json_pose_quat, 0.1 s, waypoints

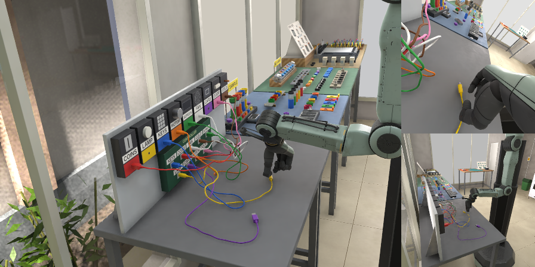R 249 -323 891, 16 -3 -99, -84 -53 -12, 11, tips 22 35 129, 23 78 131, 8 53 89, -13 48 79. Base. Camera 825 767 1550, -26 -89 -36, -95 31 -8
{"arm": {"position": [0.249, -0.323, 0.891], "rotation": [0.025, -0.871, 0.485, -0.076], "gripper": 0.011, "thumb": [0.022, 0.035, 0.129], "index": [0.023, 0.078, 0.131], "middle": [0.008, 0.053, 0.089], "ring": [-0.013, 0.048, 0.079]}, "base": [0.000, 0.000, 0.000]}

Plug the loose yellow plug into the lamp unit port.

{"arm": {"position": [0.248, -0.326, 0.887], "rotation": [-0.145, -0.705, 0.678, -0.147], "gripper": 0.012, "index": [0.024, 0.079, 0.130]}, "base": [0.000, 0.000, -0.001]}
